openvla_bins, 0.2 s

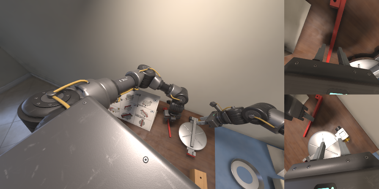R 396 180 644, -35 36 86, 76 -43 49, 42. L 210 200 741, 0 62 78, 100 3 -2, 39. Base. Camera 749, 0 -62 -78

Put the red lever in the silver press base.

128 128 128 128 128 128 98 128 133 134 128 128 128 90 128 128 128
